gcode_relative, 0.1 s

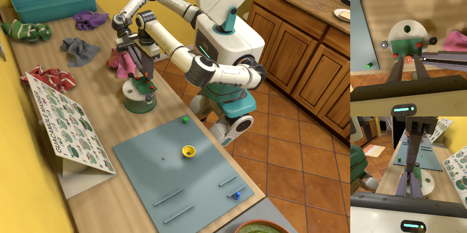R 438 -56 156, -15 89 -43, 99 16 0, 10. L 428 -2 159, 0 0 -100, 22 -98 0, 33. Base. Camera 696 851 893, -29 -59 -75, -92 39 6

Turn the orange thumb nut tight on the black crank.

T2 G91 G1 X0.0 Y0.3 Z0.4 A0.1 B0.0 C11.5 S33.5
